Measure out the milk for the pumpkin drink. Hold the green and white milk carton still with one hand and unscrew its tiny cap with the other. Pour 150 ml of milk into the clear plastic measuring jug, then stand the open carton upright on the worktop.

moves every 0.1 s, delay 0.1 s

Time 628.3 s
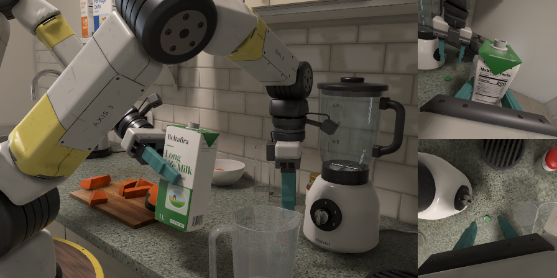C511 R546575443509600502475504403056e482483377 L489555432563542434436480426059e383464473

R537486468502500486500 L498484466489509510500
R537492467502500486500 L506494467488508511500
R535495468502500486500 L512503468488506511500
R530495471502500487500 L515507470488505512500
R525495476502500490500 L517508471488505512500e546519505
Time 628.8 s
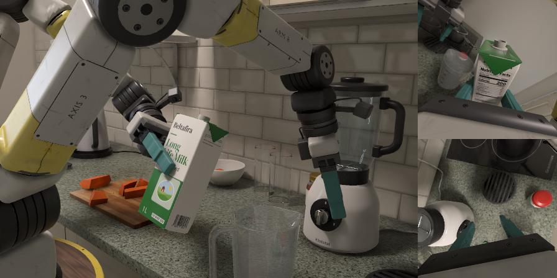C511 R567569425533594506477514404070e475480370 L492552413543538418433452443059e399469476

R516497484501500493500 L517509472488504512500
R506498493 L517510472488504512500
L514508476488504511500
L511506480489503511500
R498499500 L506504485491502510500
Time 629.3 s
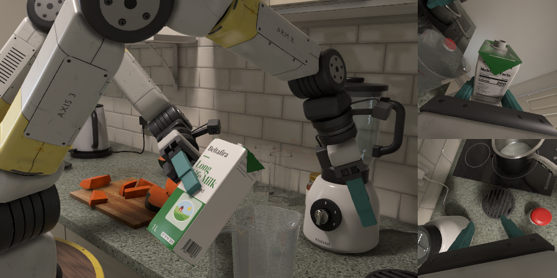C511 R573569420541591507479517404070e474480368 L502558399528527408443427462059e421481477

L501502490493501508500
L499500495496500505500
L498499498498500502500
L498498500
L498497500499500500500
